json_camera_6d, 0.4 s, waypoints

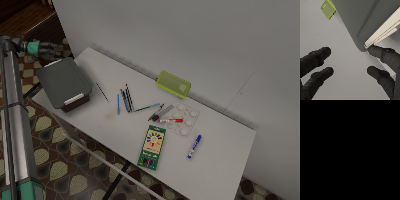R -521 -263 1148, 91 14 39, -41 21 89, 56, tips 18 -36 146, 18 36 147, -18 36 147, -18 -36 147. Camera 1025, 5 -52 -85
{"arm": {"position": [-0.521, -0.263, 1.148], "rotation": [-0.040, 0.967, -0.253, -0.410, 0.214, 0.886], "gripper": 0.056, "thumb": [0.018, -0.036, 0.146], "index": [0.018, 0.036, 0.147], "middle": [-0.018, 0.036, 0.147], "ring": [-0.018, -0.036, 0.147]}}

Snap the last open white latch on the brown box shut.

{"arm": {"position": [-0.520, -0.281, 1.120], "rotation": [-0.039, 0.967, -0.252, -0.407, 0.215, 0.888], "gripper": 0.055, "thumb": [0.018, -0.035, 0.147], "index": [0.018, 0.035, 0.146], "middle": [-0.018, 0.036, 0.147], "ring": [-0.018, -0.035, 0.147]}}
